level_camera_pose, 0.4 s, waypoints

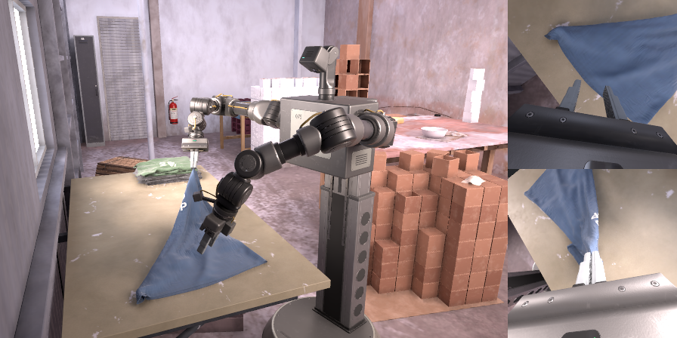R -257 447 1630, -2 82 -57, -100 0 4, 2. L -139 527 1046, -43 89 18, 41 2 91, 42. Base. Camera 1467, 0 27 96, 100 0 0
R436612658498582443400500504002 L465632511457589518541502591042 B500500500

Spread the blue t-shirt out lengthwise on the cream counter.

R436612658498582443400500504000 L473632516467591524560501580042
